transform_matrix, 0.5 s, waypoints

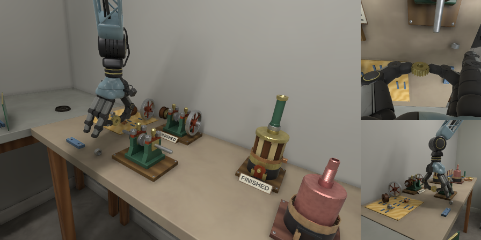R 636 26 942, 1 0 -100, -98 20 -1, 32, tips 0 -30 158, 30 106 171, 0 25 160, -30 97 176. Base. Camera 68 -464 1253, 87 35 -36, 40 -91 9
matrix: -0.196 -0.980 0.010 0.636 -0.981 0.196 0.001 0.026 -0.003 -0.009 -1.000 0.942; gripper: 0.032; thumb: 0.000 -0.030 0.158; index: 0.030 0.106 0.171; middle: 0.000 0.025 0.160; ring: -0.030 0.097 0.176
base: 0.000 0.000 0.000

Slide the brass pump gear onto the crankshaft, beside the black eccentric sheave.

matrix: -0.196 -0.981 0.003 0.602 -0.981 0.196 -0.001 -0.023 0.001 -0.003 -1.000 0.932; gripper: 0.018; thumb: 0.000 -0.020 0.154; index: 0.030 0.108 0.171; middle: 0.000 0.009 0.153
